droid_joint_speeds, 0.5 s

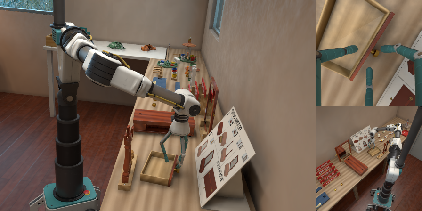R joints 51 96 -74 90 -86 67 -149, 347 -598 64, -1 0 -100, 79 -61 -1, 55, tips 0 -34 200, 29 17 200, -29 17 200. Torso joints 455. Base. Camera -259 -1526 784, 43 81 -39, 90 -43 9

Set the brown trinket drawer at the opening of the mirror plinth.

[-0.01, -0.02, -0.01, -0.01, 0.00, -0.03, 0.00, 0.71, 0.000, 0.005, 0.000, -0.007, -0.004, 0.000, 0.007, -0.003, 0.000, 0.000, 0.000, 0.000, 0.000]
